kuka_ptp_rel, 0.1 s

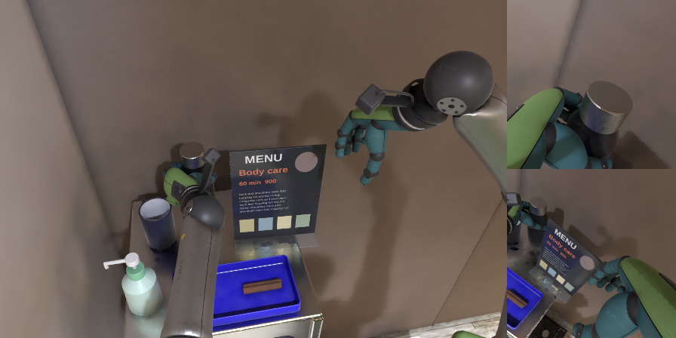R joints 163 13 -106 48 117 -112 55, 409 -114 351, 4 14 -99, 94 -34 -1, 61, tips 16 13 125, 21 87 126, 4 92 125, -12 92 122, -27 93 108. L joints 137 16 -122 67 96 -35 112, 732 6 180, 48 -73 -49, -86 -51 -7, 60, tips 17 -10 124, 21 -82 125, 3 -87 125, -13 -84 122, -28 -82 109. Camera 118 330 771, 60 -47 -65, -62 -78 -1

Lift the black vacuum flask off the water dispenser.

R: PTP_REL {A1 -0.54, A2 -0.29, A3 -0.77, A4 0.14, A5 0.16, A6 0.55, A7 4.91}
R: GRIP(64.6)
R: SET_thumb({thumb_x -0.7, thumb_y -18.3, thumb_z -0.2})
R: SET_index({index_x 0.0, index_y 6.8, index_z -0.8})
R: SET_middle({middle_x 0.0, middle_y 2.6, middle_z 0.0})
L: PTP_REL {A1 2.10, A2 2.55, A3 1.02, A4 5.87, A5 -6.71, A6 -3.42, A7 6.72}
L: GRIP(44.7)
